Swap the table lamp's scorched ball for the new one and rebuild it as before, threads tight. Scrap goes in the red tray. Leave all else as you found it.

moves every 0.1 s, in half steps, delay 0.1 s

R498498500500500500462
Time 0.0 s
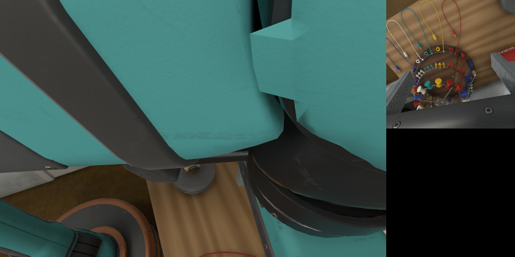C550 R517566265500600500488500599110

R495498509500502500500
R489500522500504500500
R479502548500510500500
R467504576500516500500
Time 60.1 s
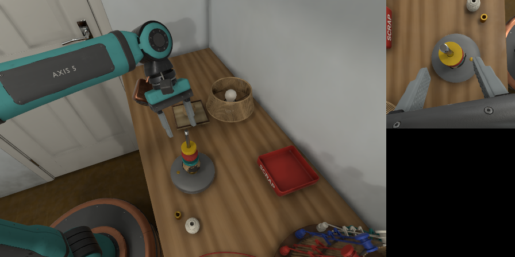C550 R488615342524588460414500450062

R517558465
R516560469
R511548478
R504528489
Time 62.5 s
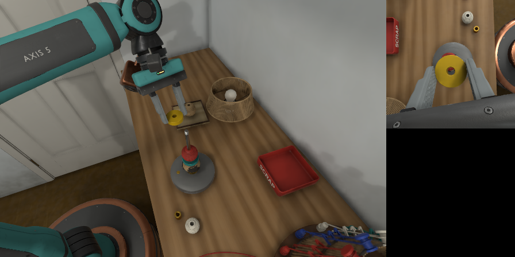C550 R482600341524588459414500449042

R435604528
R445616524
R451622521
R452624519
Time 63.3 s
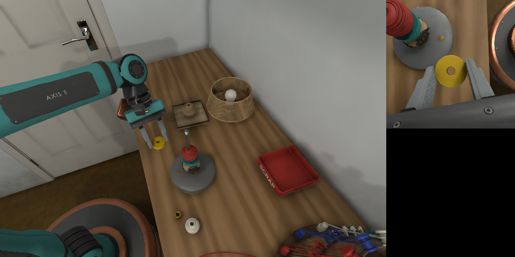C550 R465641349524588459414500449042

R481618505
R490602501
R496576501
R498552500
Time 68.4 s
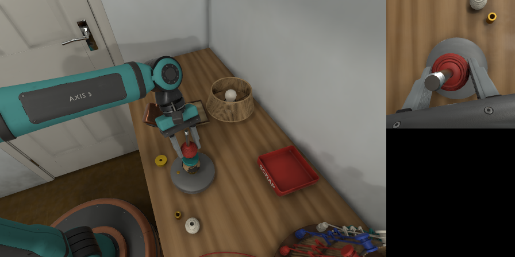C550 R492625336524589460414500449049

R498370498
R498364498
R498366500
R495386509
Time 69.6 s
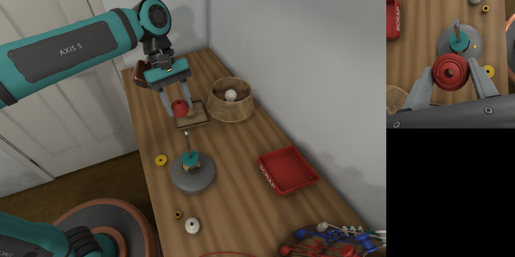C550 R487612357524588459414500450049

R485622549
R485622549
R487622546
R489624538
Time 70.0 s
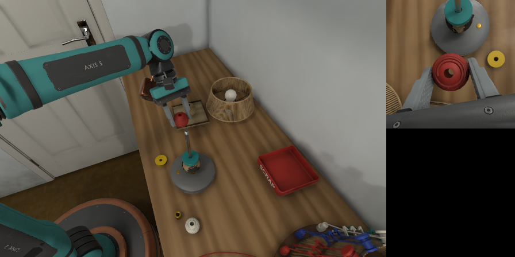C550 R485633365524588459414500450049

R492624527
R494618515
R495604507
R496578501
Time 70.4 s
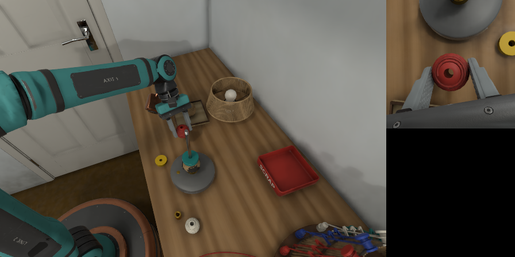C550 R484654369524588459414500450049

R498552498
R498532498
R500522498
R498514498
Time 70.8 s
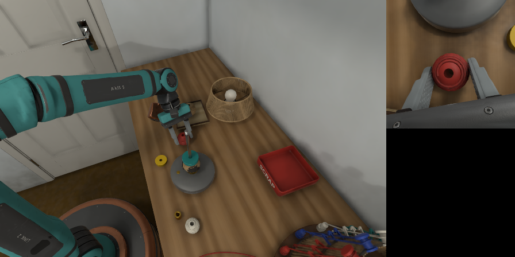C550 R484662369524588460414500449049

hold
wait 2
R500498498
hold
R500498498500500500521
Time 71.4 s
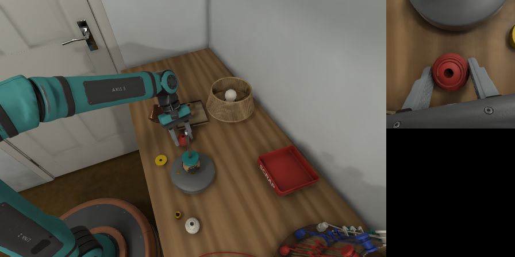C550 R483663369524589460414500449049

hold
hold
hold
R498490498
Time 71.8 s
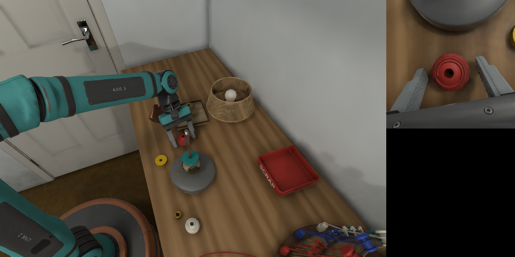C550 R484663369524588460414500449070

R498478498
R498452498
R498422498
R500398488
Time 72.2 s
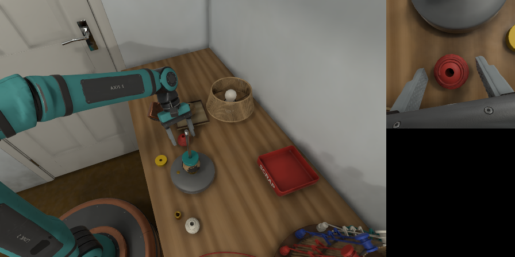C550 R483654369524589460414500449070

R504386469
R508392442
R512408415
R515426399
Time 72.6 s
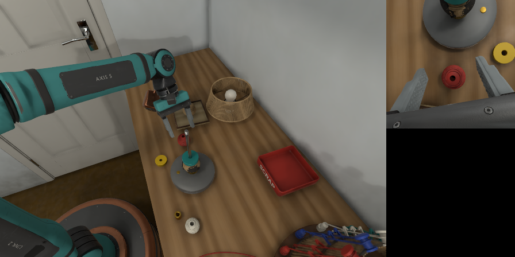C550 R485639362524589460414500449070

R514438393
R512450405
R508462428
R505476455
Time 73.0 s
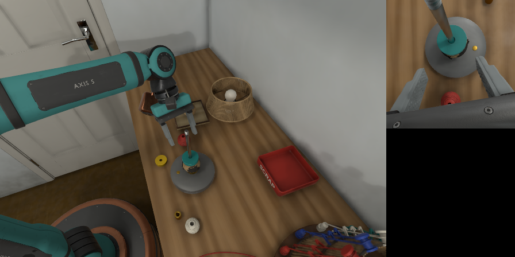C550 R487630345524589460414500449070

hold
hold
hold
hold
R503508492
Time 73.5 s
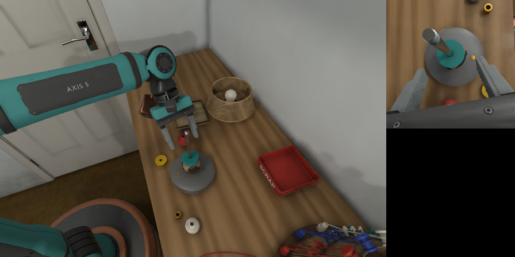C550 R488629343524588460414500449070

R508522483
R514544472
R517558465
R515558467
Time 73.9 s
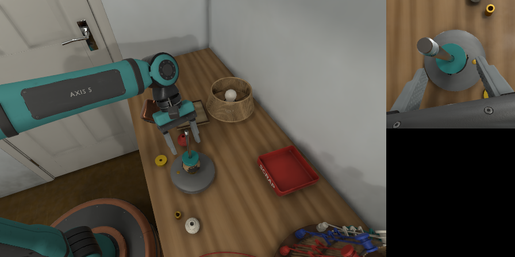C550 R491636338524588460414500449070

R511548478
R504528487
hold
hold
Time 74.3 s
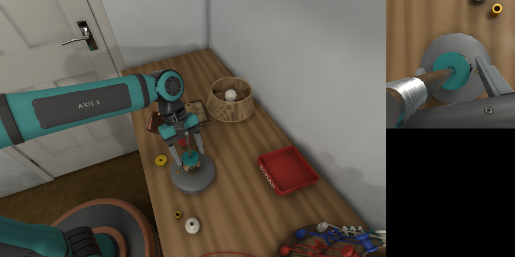C550 R492641336524588460414500449070

hold
R498498498500500500475
hold
hold
hold
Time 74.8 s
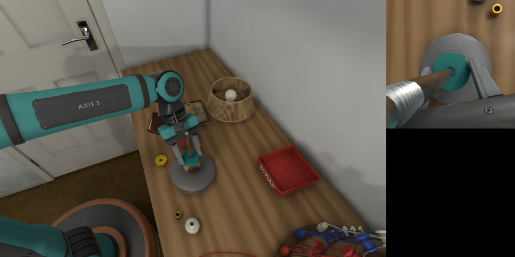C550 R492641336524588460414500449050

R498496500
R498482500
R498464500
R498428498
R500398498
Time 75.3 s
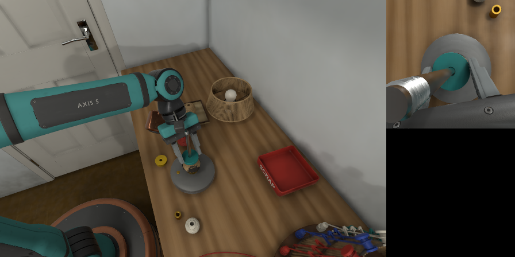C550 R492638337523588460414500449050

R498372498
R500362498
R498356498
R496360499498500498500
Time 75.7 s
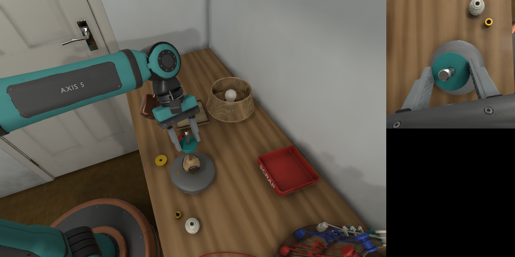C550 R492617336523589460414500449050

R489378506
R480406517
R459454540
R438498562
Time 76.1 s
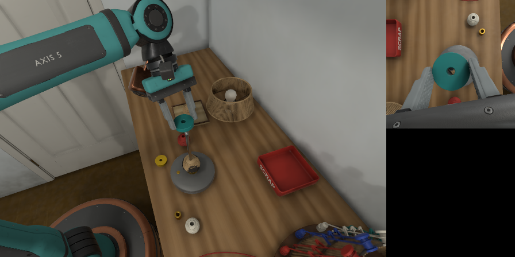C550 R490598338524588460414500449050

R426542574
R424572574
R431598567
R438612560
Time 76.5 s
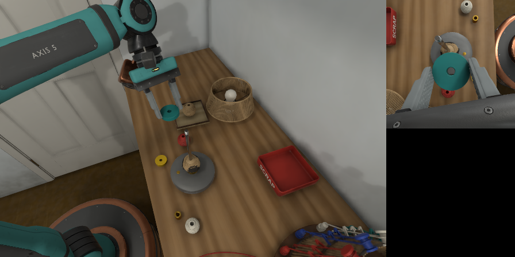C550 R477607352525588459414500449050

R441618555
R443620553
R445620551
R447622550
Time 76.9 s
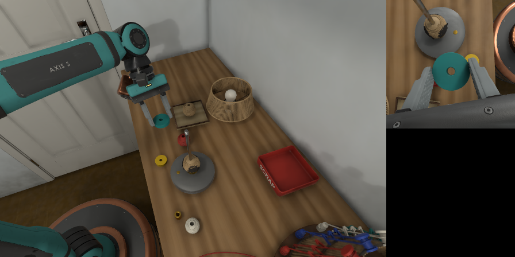C550 R467628361525588459414500449050

R452624543
R461628536
R473624522
R485614510
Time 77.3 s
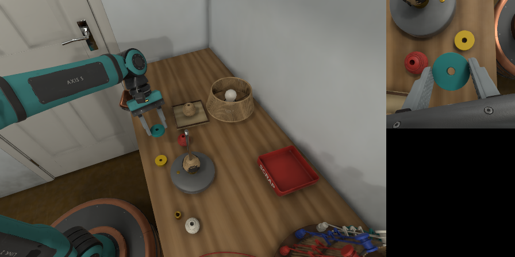C550 R461647368525588459414500449050

R494588503
R498560498
R498538498
R498526498
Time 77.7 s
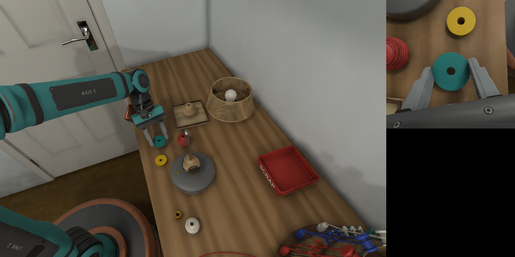C550 R460662369524588459414500449050

R498514498
hold
hold
hold
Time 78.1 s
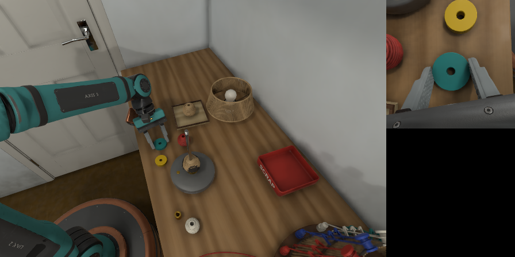C550 R460665369524588459414500449050

R500498498500500500526
hold
hold
R498498498
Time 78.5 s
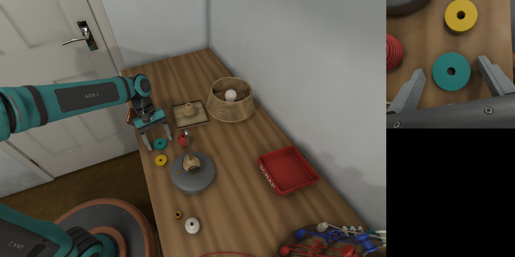C550 R460665368524588459414500449076

R498490498
R498478498
R503452493
R514426484
R534412467502500498500
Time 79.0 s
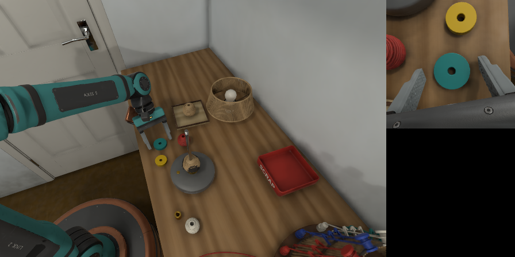C550 R460660368524588459414500449076

R559416445501500492500
R576430426500502486500
R587442416500502484500
R590450414500500484500
